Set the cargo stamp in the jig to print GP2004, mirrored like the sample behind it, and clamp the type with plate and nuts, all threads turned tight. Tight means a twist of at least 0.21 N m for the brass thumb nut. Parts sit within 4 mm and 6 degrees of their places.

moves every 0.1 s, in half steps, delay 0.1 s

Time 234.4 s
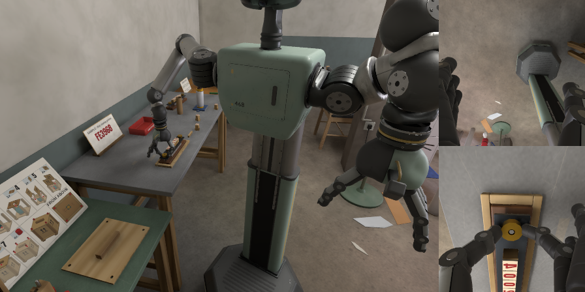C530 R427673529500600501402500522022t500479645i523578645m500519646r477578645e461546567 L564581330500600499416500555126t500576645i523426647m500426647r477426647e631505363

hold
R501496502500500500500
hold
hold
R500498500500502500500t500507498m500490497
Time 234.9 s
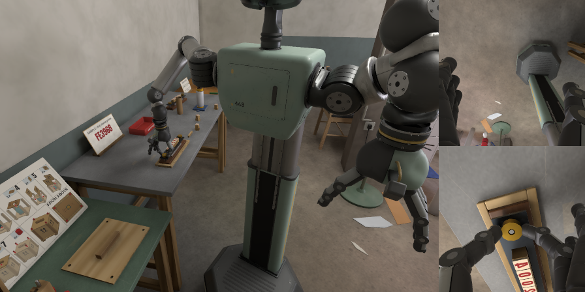C530 R427673529500600500409500540022t500479645i523578645m500519646r477578645e463547567 L564582330500600499416500555126t500576645i523426647m500426647r477426647e631505363

R500498500500504500500t500501500m500499500
R500496500500504500500t500499500m500501500
R503498500500504500500
R503498500500500500500t500500499m500501499
R501498502500496500500t500499500
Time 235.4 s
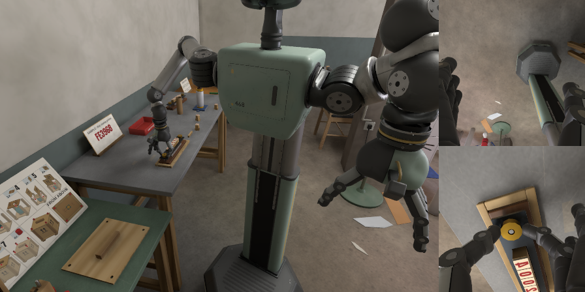C530 R427673529500600500410500543026t500477645i523578645m500520647r477578645e462547567 L565582330500600499416500555126t500576645i523426647m500426647r477426647e631505363

R501498502500492500500t500497500m500503500
R503498500500480500500t500497500
R502496499500442500500m500502500
R500494500500404500500i500509495m500501500r500509495e481478491
R501496502500388500500i500514492r500514492
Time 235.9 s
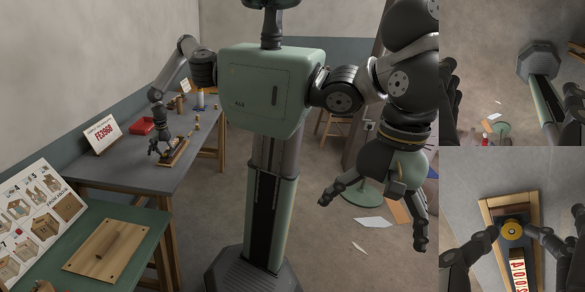C530 R427672529500600500402500522031t500475645i523578645m500523646r477578645e461545566 L565582330500600499416500555126t500576645i523426647m500426647r477426647e631505363

R503498500500386500500i500514492r500516490e480478490
R502500499502386499500i500513491r500513491
R500498500502386499500i500512491r500510493e476480488
R501498502499386498500
R504500502499384498500i500506495r500505497
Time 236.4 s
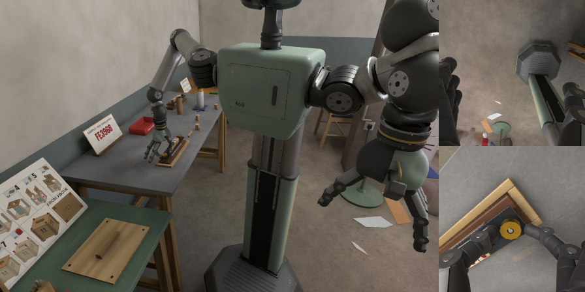C530 R427672529500600501434500425032t500474645i523596634m500523646r477596634e454539563 L565582330500600499416500555126t500576645i523426647m500426647r477426647e631505363

R504500502502384499500m500501501r500504497e474482484
R503500500502384499500
R501502502500384500500i500501499m500501500e477484485
R501504502499394498500r500502498
R503502500500434500500e490496493
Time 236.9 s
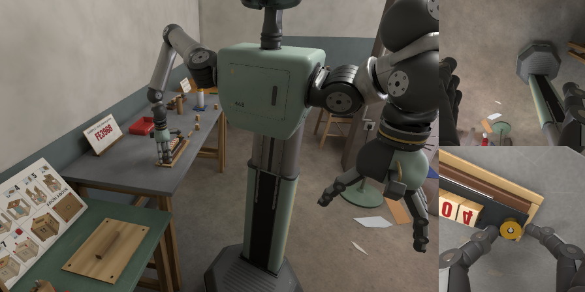C530 R427672529500600501537501407033t500474645i523602630m500524647r477600631e447534559 L564582330500600499416500555126t500576645i523426647m500426647r477426647e631505363

R503500500500476500500
R502498503500496500500
hold
hold
R501500502500502500500t500502500m500499500r500502498
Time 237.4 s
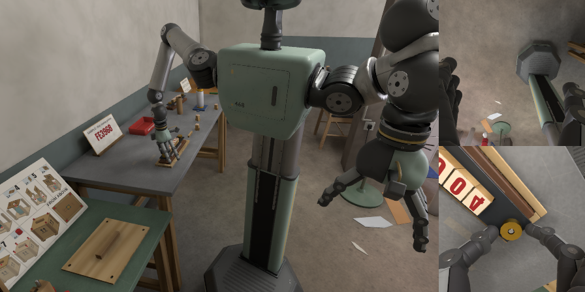C530 R427673529500600500563500422033t500474645i523602629m500524646r477601631e446533558 L564582330500600499416500555126t500576645i523426647m500426647r477426647e631505363

R501500502498504501500t500506500m500495500
Rt500509500m500492500
R503498500500504500500t500505500m500490500
Rt500500499m500499500
R503500500500504500500t500512495i500498502m500484493r500501499
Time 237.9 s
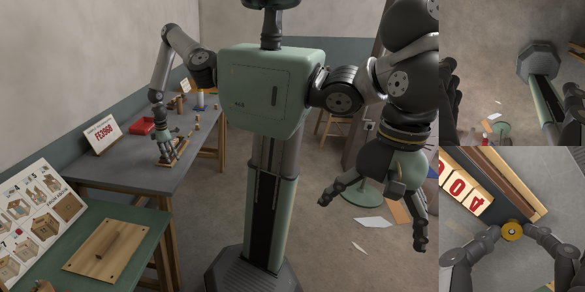C530 R427673529500600500561500421025t500478646i523602629m500520647r477600632e446533558 L564582330500600499416500555126t500576645i523426647m500426647r477426647e631505363

R501500502500506500500t500524489i500495504m500469483r500498501
R501498502500510500500t500532484i500494505m500458474r500495504
R501498502501518502500i500494505r500494505
R503498500501532502500i500494505r500495503
R503496500498562501500i500493505r500497502e514506509
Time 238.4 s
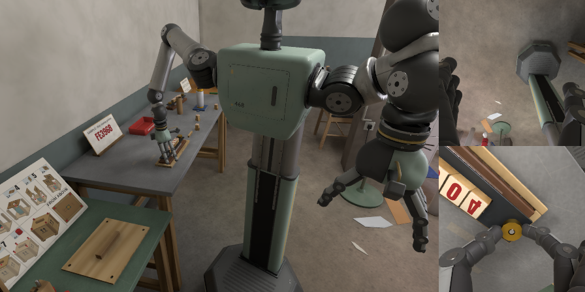C530 R427673529500600500553500415021t500480644i523597634m500518646r477593637e446534558 L564582330500600499416500555126t500576645i523426647m500426647r477426647e631505363

R502498499498588501500i500493505r500497502e521514515
R500498500500598500500i500493504r500494503
R500496500500600500500i500493504r500495503e523516515
R500498500500596503500i500493504
R500498500500590503500i500493504r500495502
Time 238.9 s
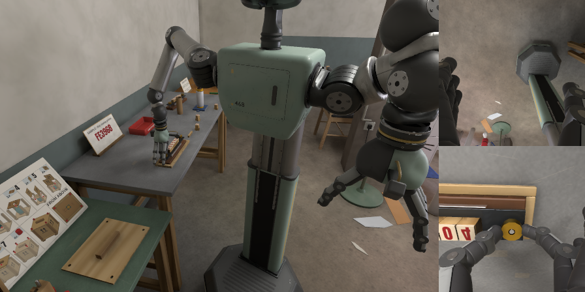C530 R427673529500600500479500402020t500480644i523587640m500518646r477586641e451537561 L564581330500600499416500555126t500576645i523426647m500426647r477426647e631505363

R500496500500586500500i500493503r500496502e517512510
R500498500500580500500
R500498500500570500500i500496501r500496502
R500498500498558501500e516510508
R500498500498534501500
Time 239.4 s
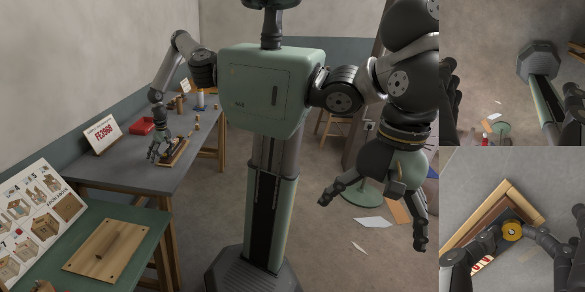C530 R427673529500600500416500445020t500480644i523578644m500518646r477582644e456541564 L565581330500600499416500555126t500576645i523426647m500426647r477426647e631505363

R500498500501512502500
hold
hold
R500498500500518500500
R500498500500538500500e512508506
